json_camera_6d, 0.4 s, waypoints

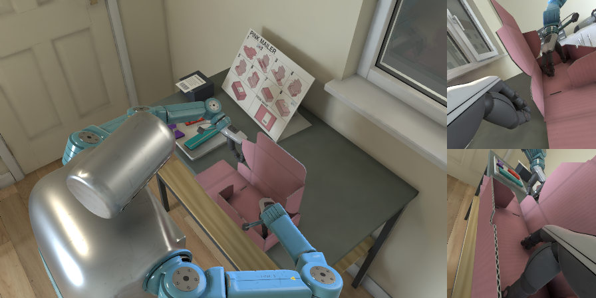R 138 244 1343, 1 65 76, 3 -76 65, 96, tips 15 -10 122, 21 102 125, 4 103 126. L 67 40 1494, 19 90 40, -83 -7 55, 0, tips 15 -41 124, 22 -51 125, 4 -49 125. Base. Camera 1173, 0 -67 -74
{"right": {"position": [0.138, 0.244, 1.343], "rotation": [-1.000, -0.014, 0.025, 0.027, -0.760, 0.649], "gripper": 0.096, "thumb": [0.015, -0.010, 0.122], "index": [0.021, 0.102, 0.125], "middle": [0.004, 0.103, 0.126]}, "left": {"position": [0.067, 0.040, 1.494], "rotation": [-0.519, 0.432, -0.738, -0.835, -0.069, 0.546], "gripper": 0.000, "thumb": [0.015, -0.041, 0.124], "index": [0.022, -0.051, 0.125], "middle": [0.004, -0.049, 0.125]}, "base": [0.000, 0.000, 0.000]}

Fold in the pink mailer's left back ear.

{"right": {"position": [0.138, 0.254, 1.348], "rotation": [-1.000, -0.016, 0.020, 0.025, -0.747, 0.664], "gripper": 0.083, "thumb": [0.014, -0.005, 0.123], "index": [0.021, 0.103, 0.125], "middle": [0.005, 0.096, 0.127]}, "left": {"position": [0.080, 0.053, 1.484], "rotation": [-0.519, 0.434, -0.737, -0.834, -0.069, 0.547], "gripper": 0.000, "thumb": [0.015, -0.044, 0.122], "index": [0.021, -0.049, 0.124], "middle": [0.004, -0.049, 0.124]}, "base": [0.000, 0.000, 0.000]}
